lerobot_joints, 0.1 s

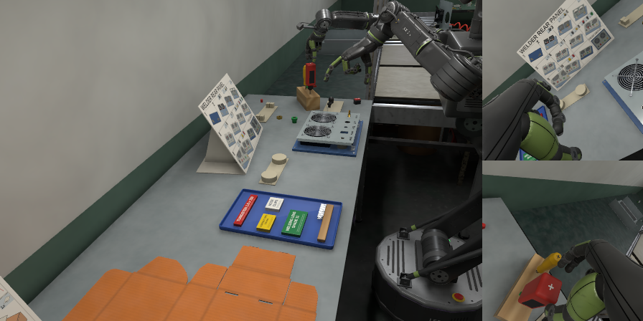R joints 105 31 -97 57 63 -94 85, 650 -343 251, 2 0 -100, 46 -89 1, 57, tips 15 10 124, 24 83 126, 6 83 125, -10 40 66, -21 39 59. L joints 127 69 -90 122 91 -90 54, 404 266 329, -1 -1 -100, -100 1 1, 61, tips 14 -6 125, 19 -31 88, 4 -132 119, -9 -33 68, -19 -34 62. Torso joints 423. Base. Camera 315 1497 690, 33 -82 -47, -94 -34 -7
{"right_j1.pos": 105.4, "right_j2.pos": 31.0, "right_j3.pos": -97.4, "right_j4.pos": 57.0, "right_j5.pos": 62.9, "right_j6.pos": -94.2, "right_j7.pos": 84.7, "right_grip.pos": 60, "right_thumb_x.pos": 15.0, "right_thumb_y.pos": 10.4, "right_thumb_z.pos": 124.1, "right_index_x.pos": 23.5, "right_index_y.pos": 82.6, "right_index_z.pos": 125.6, "right_middle_x.pos": 6.3, "right_middle_y.pos": 82.9, "right_middle_z.pos": 125.4, "right_ring_x.pos": -9.6, "right_ring_y.pos": 40.1, "right_ring_z.pos": 65.6, "right_little_x.pos": -21.1, "right_little_y.pos": 38.8, "right_little_z.pos": 59.3, "left_j1.pos": 126.9, "left_j2.pos": 68.6, "left_j3.pos": -89.9, "left_j4.pos": 122.4, "left_j5.pos": 90.8, "left_j6.pos": -89.8, "left_j7.pos": 53.6, "left_grip.pos": 63, "left_thumb_x.pos": 13.7, "left_thumb_y.pos": -5.6, "left_thumb_z.pos": 124.8, "left_index_x.pos": 19.4, "left_index_y.pos": -30.8, "left_index_z.pos": 87.7, "left_middle_x.pos": 4.4, "left_middle_y.pos": -131.7, "left_middle_z.pos": 118.6, "left_ring_x.pos": -9.2, "left_ring_y.pos": -32.8, "left_ring_z.pos": 67.7, "left_little_x.pos": -19.4, "left_little_y.pos": -33.7, "left_little_z.pos": 61.6, "t1.pos": 423.2, "forward.pos": 0.0, "left.pos": 0.0, "turn_left.pos": 0.0}

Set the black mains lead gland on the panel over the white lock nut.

{"right_j1.pos": 106.1, "right_j2.pos": 32.3, "right_j3.pos": -97.2, "right_j4.pos": 59.0, "right_j5.pos": 63.0, "right_j6.pos": -95.2, "right_j7.pos": 85.0, "right_grip.pos": 53, "right_thumb_x.pos": 15.0, "right_thumb_y.pos": 15.4, "right_thumb_z.pos": 124.1, "right_index_x.pos": 23.5, "right_index_y.pos": 77.6, "right_index_z.pos": 125.6, "right_middle_x.pos": 6.3, "right_middle_y.pos": 77.8, "right_middle_z.pos": 125.4, "right_ring_x.pos": -9.6, "right_ring_y.pos": 40.0, "right_ring_z.pos": 65.1, "right_little_x.pos": -20.9, "right_little_y.pos": 38.9, "right_little_z.pos": 58.6, "left_j1.pos": 127.0, "left_j2.pos": 68.6, "left_j3.pos": -89.9, "left_j4.pos": 122.5, "left_j5.pos": 90.8, "left_j6.pos": -89.9, "left_j7.pos": 53.6, "left_grip.pos": 63, "left_thumb_x.pos": 13.8, "left_thumb_y.pos": -5.3, "left_thumb_z.pos": 124.8, "left_index_x.pos": 19.4, "left_index_y.pos": -30.8, "left_index_z.pos": 87.6, "left_middle_x.pos": 4.4, "left_middle_y.pos": -131.7, "left_middle_z.pos": 118.7, "left_ring_x.pos": -9.7, "left_ring_y.pos": -32.6, "left_ring_z.pos": 67.1, "left_little_x.pos": -18.4, "left_little_y.pos": -33.8, "left_little_z.pos": 62.1, "t1.pos": 423.3, "forward.pos": 0.0, "left.pos": 0.0, "turn_left.pos": 0.0}
